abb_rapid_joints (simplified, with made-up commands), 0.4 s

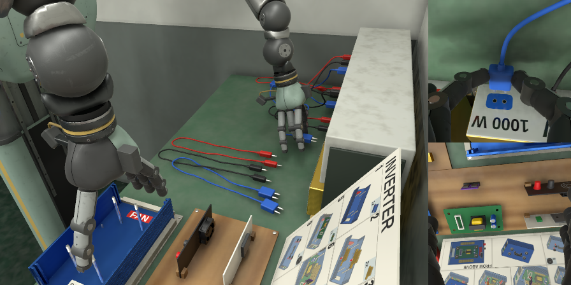R joints 123 50 -125 117 -74 15 62, 474 -281 215, 0 0 -100, 0 100 0, 126, tips 0 -75 145, 23 74 147, 0 74 147, -23 74 147. L joints 92 47 -120 95 -44 -11 41, 617 270 42, 34 -10 -94, 8 99 -7, 20, tips 0 21 144, 23 -77 146, 0 -17 146, -23 -76 145. Torso joints 780. Base. Camera 759 -521 567, -38 73 -57, 91 42 -7
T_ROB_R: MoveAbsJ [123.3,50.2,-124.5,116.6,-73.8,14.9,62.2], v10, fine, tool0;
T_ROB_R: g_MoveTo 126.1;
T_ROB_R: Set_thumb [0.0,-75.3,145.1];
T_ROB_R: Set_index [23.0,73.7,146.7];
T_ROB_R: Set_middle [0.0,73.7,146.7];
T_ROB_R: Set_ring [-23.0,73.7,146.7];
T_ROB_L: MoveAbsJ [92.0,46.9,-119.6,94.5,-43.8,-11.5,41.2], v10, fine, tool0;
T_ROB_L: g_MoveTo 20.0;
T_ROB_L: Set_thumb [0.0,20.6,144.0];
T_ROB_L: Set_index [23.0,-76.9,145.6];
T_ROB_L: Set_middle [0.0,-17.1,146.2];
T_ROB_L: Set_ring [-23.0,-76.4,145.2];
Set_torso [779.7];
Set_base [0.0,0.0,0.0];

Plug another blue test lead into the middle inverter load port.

T_ROB_R: MoveAbsJ [123.7,50.2,-124.4,116.6,-74.1,15.2,62.2], v10, fine, tool0;
T_ROB_L: MoveAbsJ [92.5,45.1,-119.7,92.3,-44.0,-10.9,42.7], v40, fine, tool0;
T_ROB_L: g_MoveTo 4.8;
T_ROB_L: Set_thumb [0.0,5.9,138.6];
T_ROB_L: Set_index [23.0,-77.0,145.5];
T_ROB_L: Set_middle [0.0,5.7,136.3];
T_ROB_L: Set_ring [-23.0,-76.3,145.2];
Set_torso [776.7];
